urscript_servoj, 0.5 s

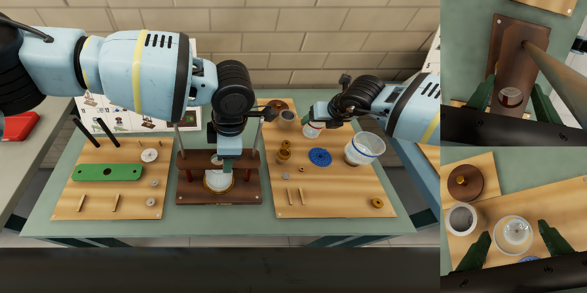R joints 104 50 -99 88 -116 53 -131, 627 -323 72, 43 1 -90, 0 -100 -1, 76. L joints 122 9 -106 96 95 -75 -4, 443 -18 146, -1 1 -100, -100 -1 1, 57. Torso joints 420. Base. Head 0 55. Camera 179 0 569, 57 0 -82, 0 -100 0
servoj([1.8239, 0.8683, -1.7324, 1.5285, -2.0253, 0.9284, -2.2938]) # right
rq_move(78) # right
servoj([2.1213, 0.1552, -1.8497, 1.6780, 1.6595, -1.3059, -0.0693]) # left
rq_move(123) # left
set_torso([0.420])
set_base([0.000, 0.000, 0.0000])
set_head([-0.0013, 0.9603])

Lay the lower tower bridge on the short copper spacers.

servoj([1.8239, 0.8646, -1.7352, 1.5282, -2.0344, 0.9331, -2.2884]) # right
rq_move(171) # right
servoj([2.1038, 0.1518, -1.8602, 1.6726, 1.6385, -1.2934, -0.0663]) # left
rq_move(86) # left
set_base([0.000, 0.000, 0.0001])
